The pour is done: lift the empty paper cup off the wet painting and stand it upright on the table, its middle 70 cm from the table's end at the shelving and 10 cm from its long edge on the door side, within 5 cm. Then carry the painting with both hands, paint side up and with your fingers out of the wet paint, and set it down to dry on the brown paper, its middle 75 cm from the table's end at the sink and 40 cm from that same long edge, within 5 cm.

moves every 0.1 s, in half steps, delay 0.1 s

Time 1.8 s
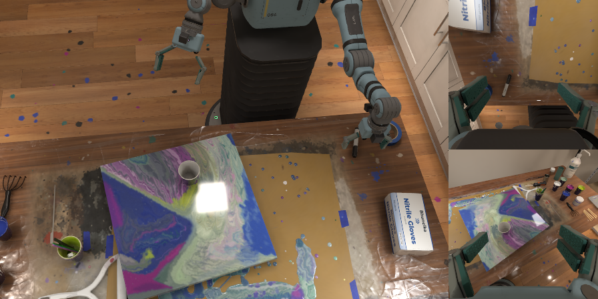C561 R477782470471569434406493534120e452730549 L634829437500600500401500489120e627790494

hold
R500500498
R495502486496502502500
R491506468490504502500
R488512450486506505500
R491522434482504505500
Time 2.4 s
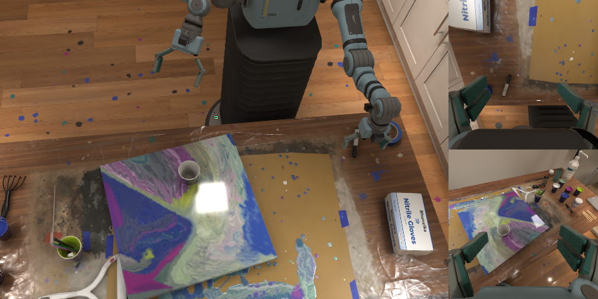C561 R476783465468565431407493536120e455728544 L634829437500600500401500489120e627790494

R501534424480496505500
R517548423482488503500
R531566431486480501500
R546580446492474496500
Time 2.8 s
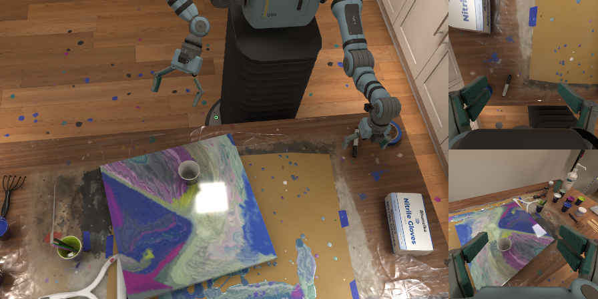C561 R477792449468556423406494534120e463725527 L634829437500600500401500489120e627790494

R553586464498470492500
R551582480502472490500
R540564492504478492500
R526538499504486494500
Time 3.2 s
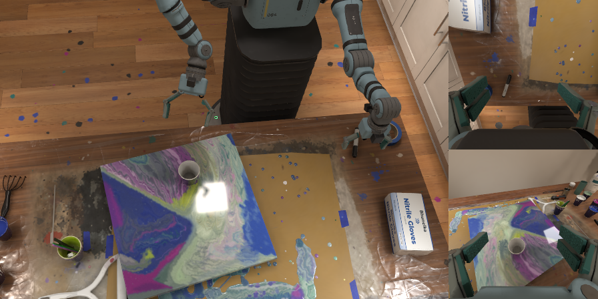C561 R486808442485556419402498517120e467730513 L634829437500600500401500489120e627790494

R512514502
hold
hold
hold
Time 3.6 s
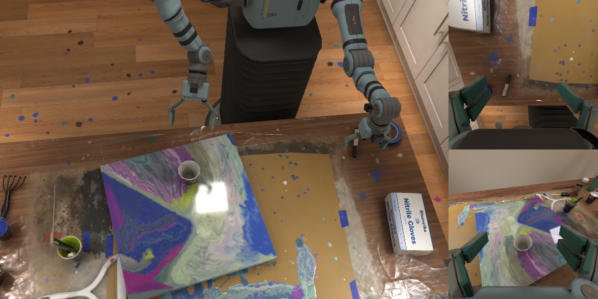C561 R489812442489557419401500513120e467731512 L634829437500600500401500489120e627790494

R498500504
R494500508500498498500
R489498514498496496500
R485496521496496494500
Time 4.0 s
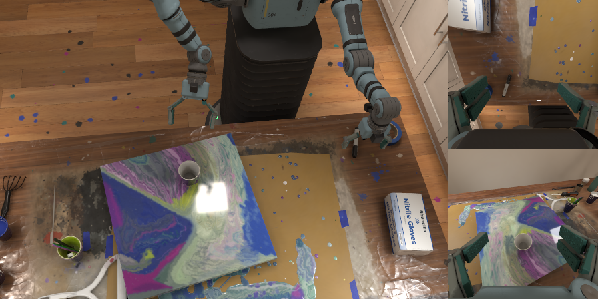C561 R488812443491557419401501512120e461734516 L634829437500600500401500489120e627790494

R481492521494500492500
R481492519492502490500
R484492513490504490500
R488494506490504492500
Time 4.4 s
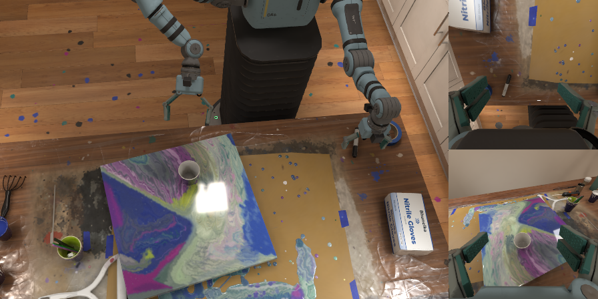C561 R484810447494554416401507511120e446753530 L633829437500600500401500489120e627790494

R492498502492506492500
R496502498494508494500
R498504494498508498500
R510506492502504500500
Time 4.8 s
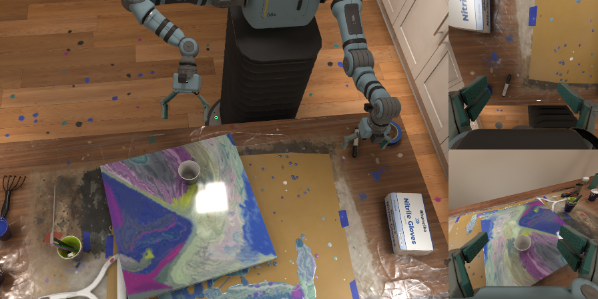C561 R483810447493550414402513515120e445755531 L633829437500600500401500489120e627790494

R518506487508502504500
R521508485510498508500
R521506483512494512500
R519504485511494514500
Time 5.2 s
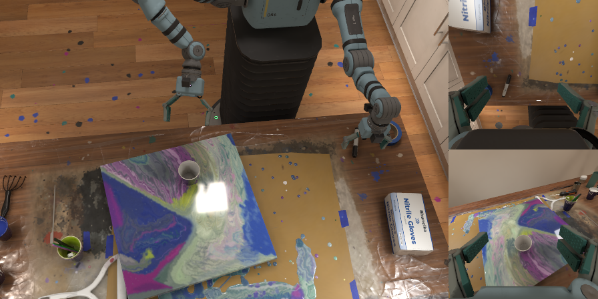C561 R486812445491553416402509516120e458737517 L634829437500600500401500489120e627790494

R514500489508496512500
R508500494506496508500
R504498498
hold
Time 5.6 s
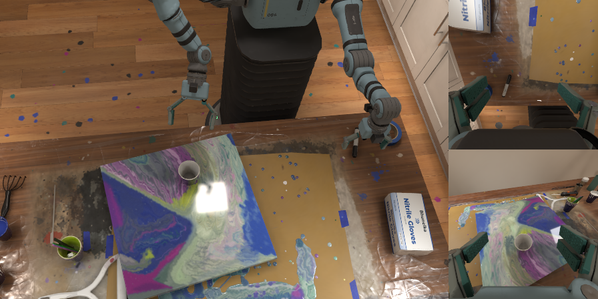C561 R489812442490557419401500513120e466731512 L634829437500600500401500489120e627790494

hold
hold
hold
hold
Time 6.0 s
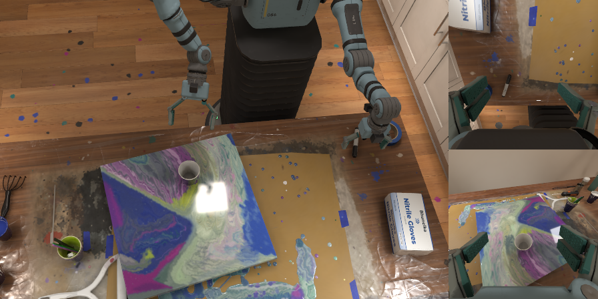C561 R489812442490557419401501513120e466731513 L634829437500600500401500489120e627790494

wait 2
R500502500 L500502502
R500512500e504510498 L500510502e500512500
R500524500e504524498 L500524500e500524500
R500538500e504536498 L500540500e500536500
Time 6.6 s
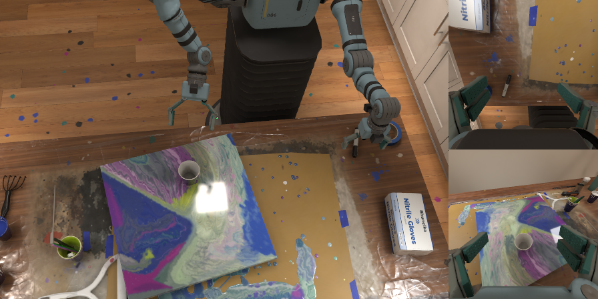C561 R488814442490557419401500513120e467733512 L634831437500600500401500489120e627793494

R500548500e504542494 L500548500e500544500
R500548500e504544494 L500546500e500544500
R500542500e504542498 L500542500e500542500
R500536500e502538502 L500536500e500540500
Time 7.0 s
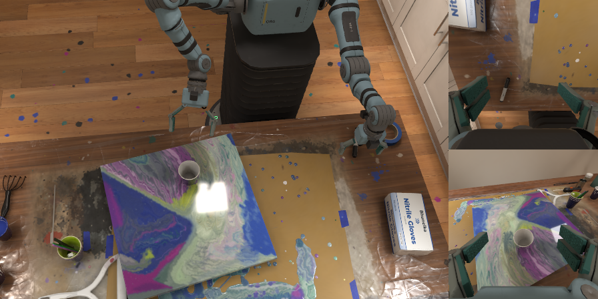C561 R488824442490557419401500513120e467742511 L634841437500600500401500489120e627802494

R500536502e502536502 L500536500e500538500
R500536502e502536500 L500536500e500538500
R500536500e502536500 L500538502e500538500
R500536500e502536500 L500536500e500538500
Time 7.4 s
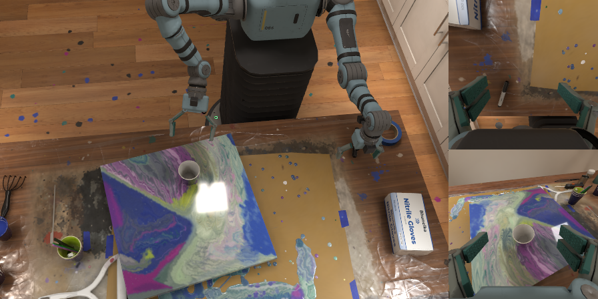C561 R488832442490557419401500513120e467750511 L634849437500600500401500489120e627809494

R500536500e502536502 L500536500e500536500
R500534500e502536502 L500534500e500536498
R500534500e502536502 L500534500e500538500
R500536502e502538502 L500536500e500538500
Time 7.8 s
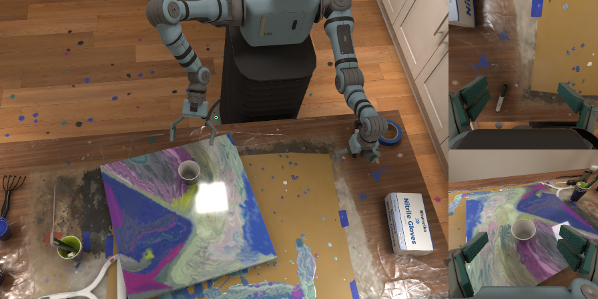C561 R488839442490557419401500513120e467757511 L634856437500600500401500489120e627817494

R500540502e502540500 L500540500e500540500
R500538500e502538500 L500538500e500540500
R500538500e502538500 L500538500e500540500
R500534500e500536502 L500534500e500538500
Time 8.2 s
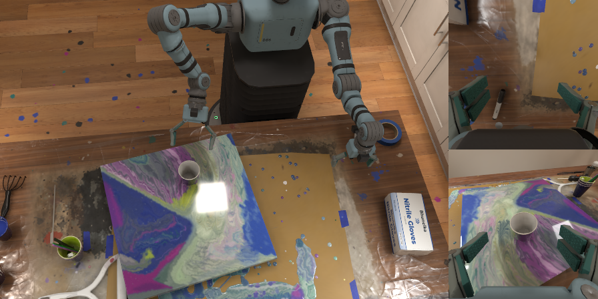C561 R488847442490557419401500513120e467766511 L633865437500600500401500489120e627825494

R500528500e498534508 L500528502e500534498
R500514500e498522510 L500514502e500522498
hold
L502500500
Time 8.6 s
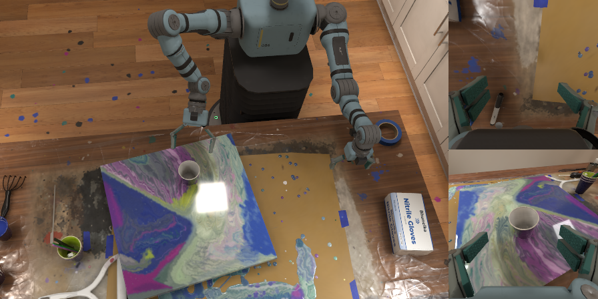C561 R489851442490557419401501513120e467770513 L633868437500600500401500489120e627830494

hold
hold
R500502500500500502492
R498506494500496502500
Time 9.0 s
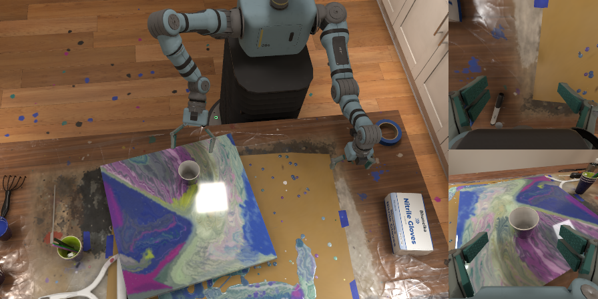C561 R488851442490557419401500513120e467770512 L634868437500600500401500489120e627830494

R493512486500490500481
R489522472500484500500
R488530460500482500500 L498500500
R492536452
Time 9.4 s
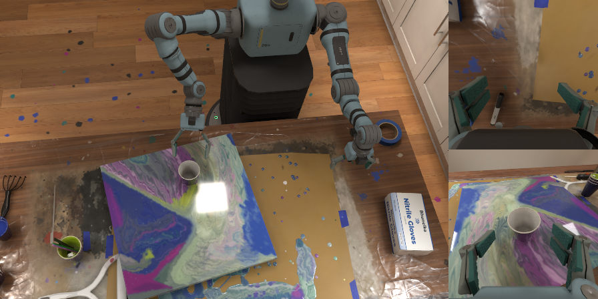C561 R487855436497557418400500503101e464775511 L634868437500600500401500489120e627830494

R498536450500496500500
R502532458500498500500
R501526466
R499518478
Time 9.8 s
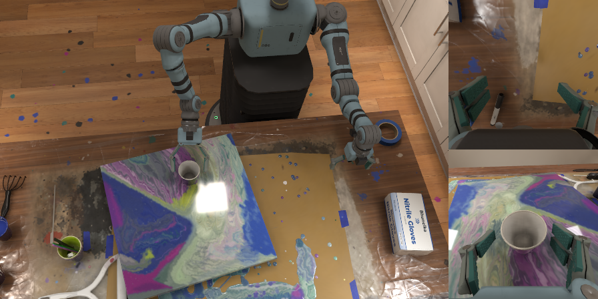C561 R486862427499558418400500501101e472777501 L634868437500600500401500489120e627830494

R499510486
R502504494
hold
hold
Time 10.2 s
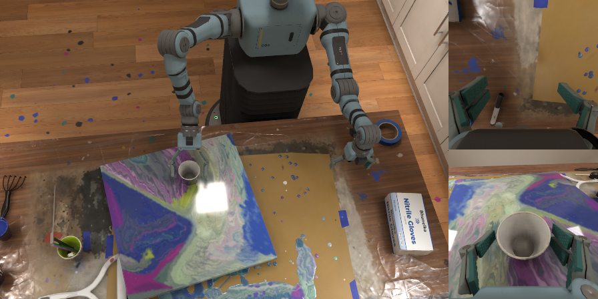C561 R486863425499557418400500501101e474778499 L634868437500600500401500489120e627830494

R500500500500500500460
R498500500500500500460
R500500500500500500460
hold
R500500502
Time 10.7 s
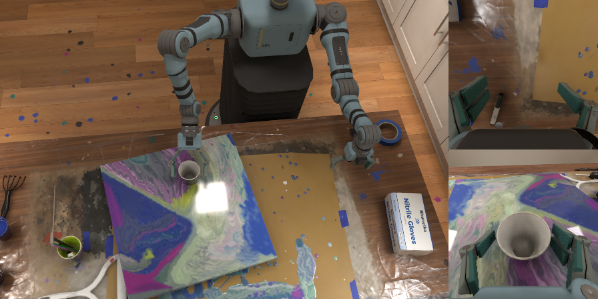C561 R486863425499557418400500501101e475778499 L634868437500600500401500489120e627830494

hold
R500500500500500500464
hold
hold
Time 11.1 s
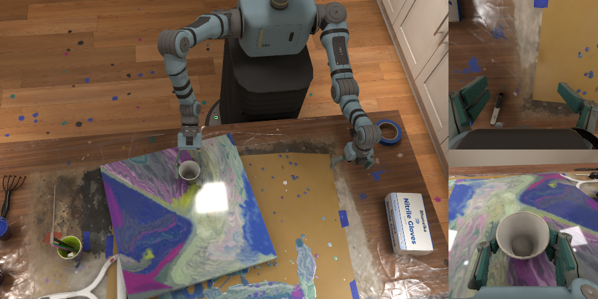C561 R486863425499557418400500501068e474778499 L634868437500600500401500489120e627830494

hold
hold
hold
R500500500500500500495
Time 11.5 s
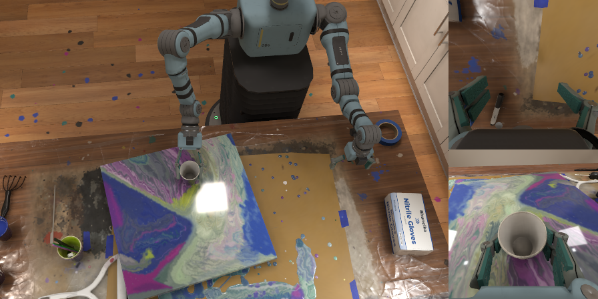C561 R486863425499557418400499501063e474778499 L634868437500600500401500489120e627830494

hold
hold
hold
hold
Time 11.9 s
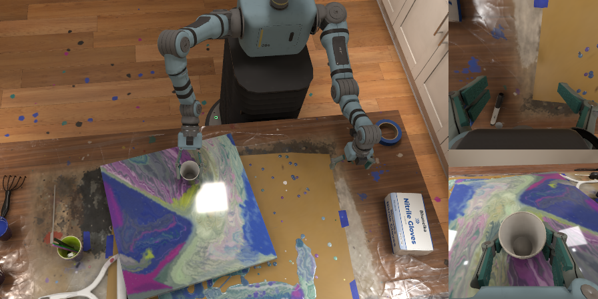C561 R486863425499557418400499501061e474778499 L634868437500600500401500489120e627830494

hold
R500492500
R500480500
R500466500500500500496
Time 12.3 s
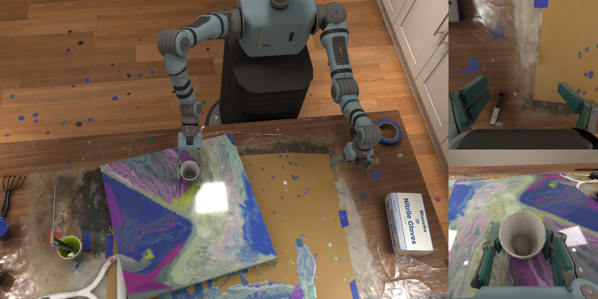C561 R486862425499557418400499501060e474777500 L634868437500600500401500489120e627830494

R500458500500500500509
R500460500
R500472500
R500486500
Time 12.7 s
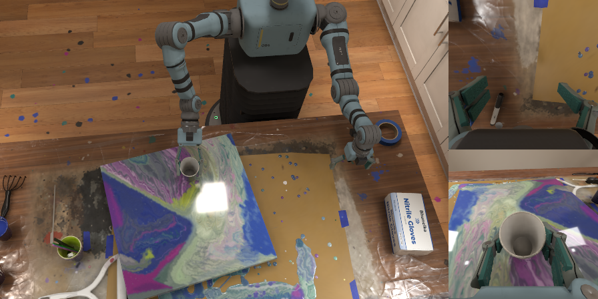C561 R486854425499558418400499501060e472772505 L634868437500600500401500489120e627830494

hold
hold
hold
R490500500500504500500 L498498498498504500500
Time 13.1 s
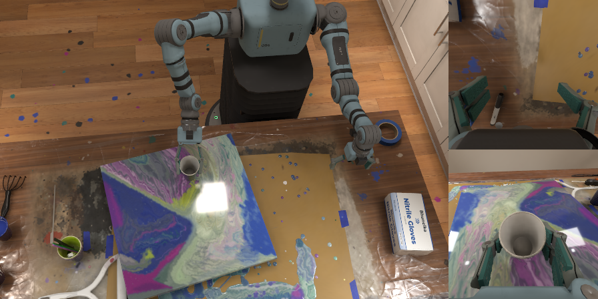C561 R486853425499558418400499501061e472772505 L634868437500600500401500489120e627830494

R478500501500508500500 L496498492496508502492
R458500502500514500500 L489496486492514502500
R440498502500522500500 L483494481490520502483
R418498505500528500500 L477492475486528503500
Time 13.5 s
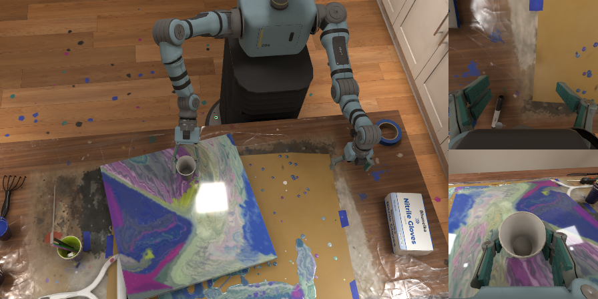C561 R480854425494558419400500508061e468774508 L632868435499600496400498496110e626829494

R406498508500532502500 L475490471484532503488
R398500510500536502500 L473488469482534505500
R396498510500536502500 L471490469482534505488
R396498512500534502500 L471490471480534503500
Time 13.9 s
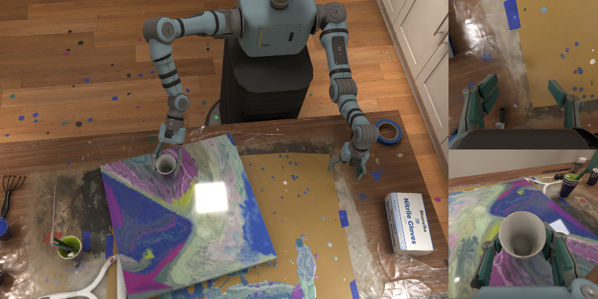C561 R461853427476558422404500529061e460779513 L627866429494599487402497519091e625829493

R396498514500534502500 L469488473480534503487
R399498518500532502500 L469488475482534503500
R397498520500530502500 L467490477482534503487
R397498522500528502500 L465490479482536503500
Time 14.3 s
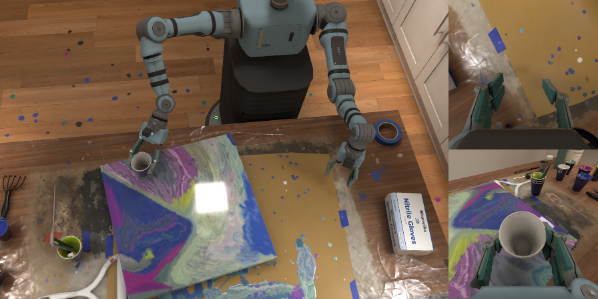C561 R440854430460558429413500549061e454784519 L620864423488596476410499544071e623829493

R397500522500528502500 L465490479482536501487
R399500524500526502500 L465490481482534501500
R397500528500526502500 L463492483482534501486
R401500530498524502500 L463492485482534501500
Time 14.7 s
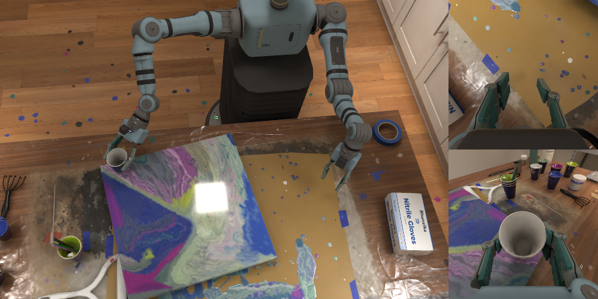C561 R418854435448558437423500564061e450790522 L613862419480593468424506565050e621830494

R403500530498522502500 L463492487482534501485
R401502532500522502500 L464494489482536501500
R403504534500520502500 L462494491482536501485
R407504534500518502500 L462496493484534501500
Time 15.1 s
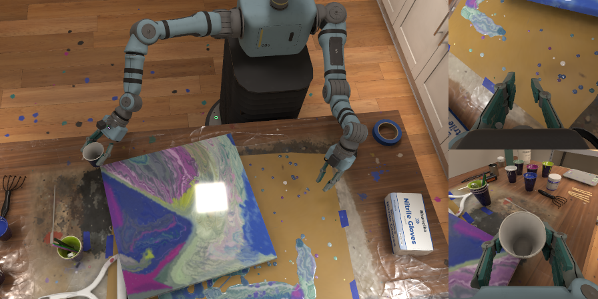C561 R398855441439558446433500575061e448794523 L605860417472588463443516581028e619832494

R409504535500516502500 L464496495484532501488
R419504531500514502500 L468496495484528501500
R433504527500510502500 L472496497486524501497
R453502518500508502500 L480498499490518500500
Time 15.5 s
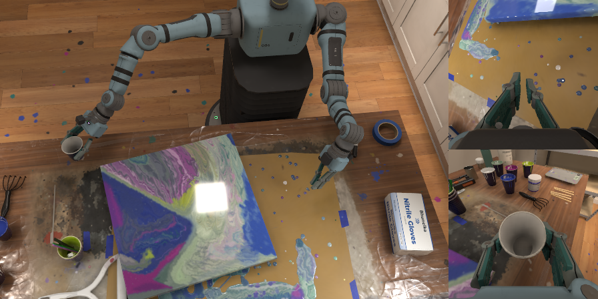C561 R380857448434558452441500581061e449798520 L597859416463584460462525589009e618833494

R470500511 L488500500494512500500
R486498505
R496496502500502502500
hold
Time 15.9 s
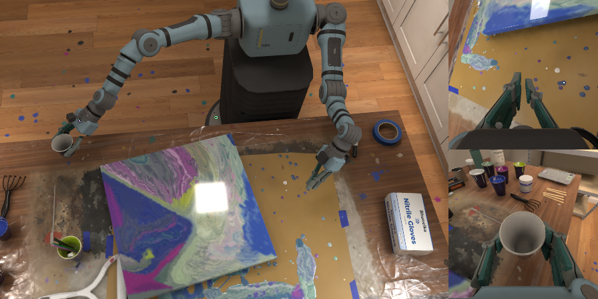C561 R375858450433558453443500582060e449799519 L595859415461583460469529590008e617834495

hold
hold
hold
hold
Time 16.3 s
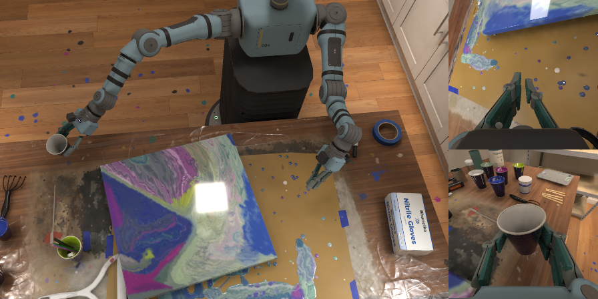C561 R375857450432557454444500583060e449799519 L595859416460583460469529590008e617834495

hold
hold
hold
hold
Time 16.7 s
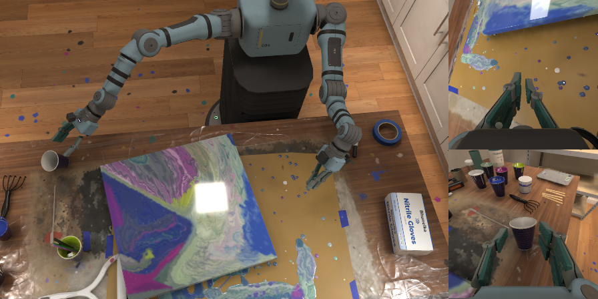C561 R375857450432557454444500583059e449799519 L595859416460583460468529590008e617834495

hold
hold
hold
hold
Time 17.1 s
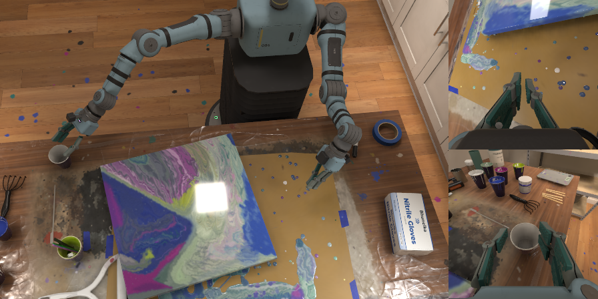C561 R375857450432557454444500583059e449799519 L595859416460583460468529590008e617834495

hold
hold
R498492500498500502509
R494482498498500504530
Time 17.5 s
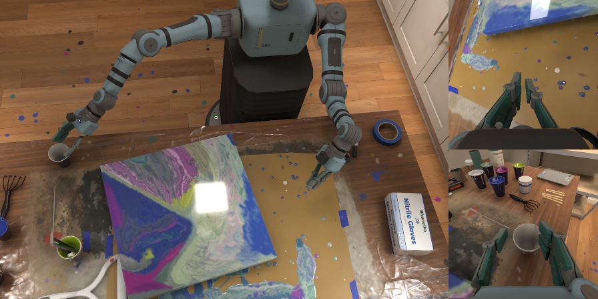C561 R375857450432557454444500583059e449799519 L595859415460583460468529590008e617834495

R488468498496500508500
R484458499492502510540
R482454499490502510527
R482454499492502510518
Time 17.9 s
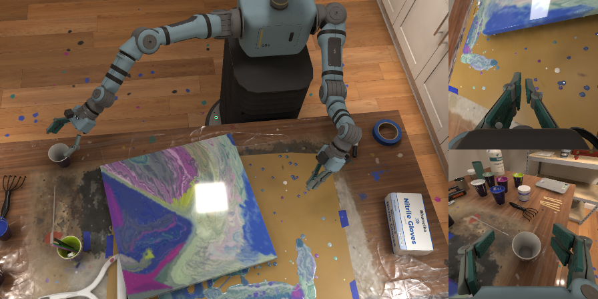C561 R372849450428551452444500583110e448798521 L595859416460583460468529590008e617834495

R486462497494502510500
R490474498496502508500
R494486498
R498494500498500502500
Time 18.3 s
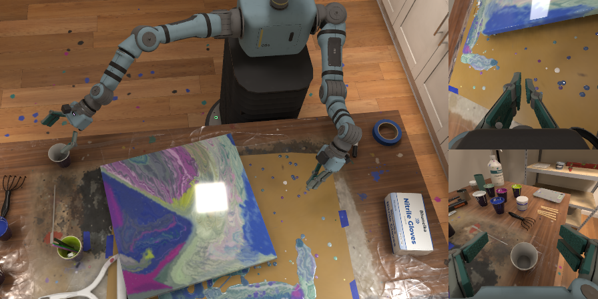C561 R369844449425546452445499584120e448797521 L595859415460583460468529590008e617834495

hold
hold
hold
R498496504
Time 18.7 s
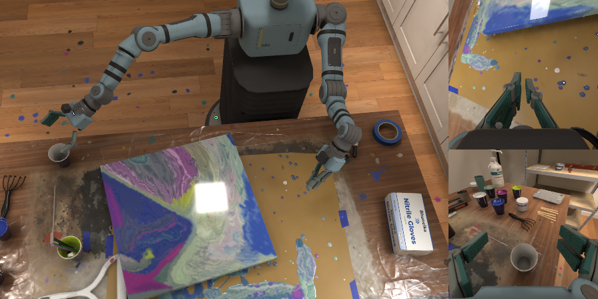C561 R369844449425545451445499584120e448797522 L595859416460583460468529590008e617834495

R490488510500502502500
R479480523498504504500
R469472535496506506500
R464470543496506506500
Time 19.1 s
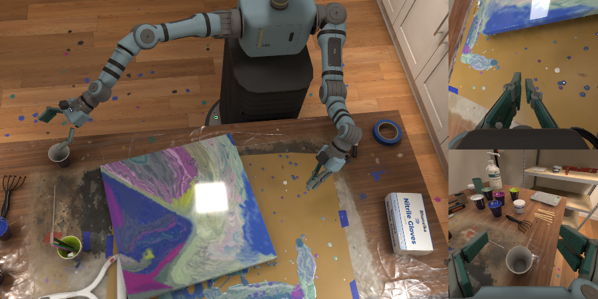C561 R366840453423543452447499585120e446798526 L595860415460583460468529590008e617834495

R460474552498508506500
R460484554498510506500
R468496549498508504500
R477510539500508502500
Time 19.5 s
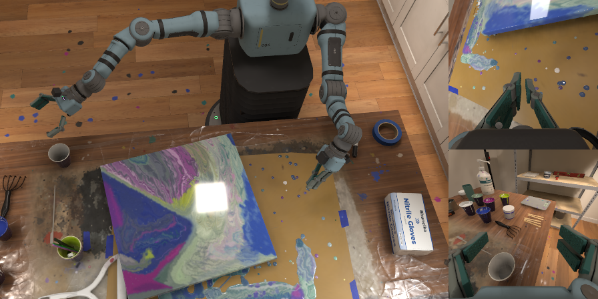C561 R358837464420541456451498587120e443804535 L595859416460583460469529590008e617834495

R489522524e493568520
R502528506500502498500e498576508 Le502500500
R517530479500498496500
R527524465500496496500
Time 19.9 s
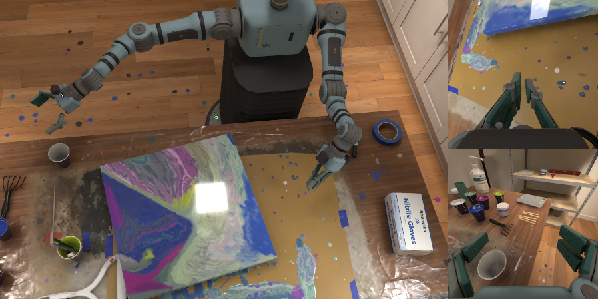C561 R359843465420543457452499588120e442817536 L595859416460583460468529590008e617834495

R534516451500494496500
R536508447500492498500 L500500500
R536500445500490498500
R532496453498492500500
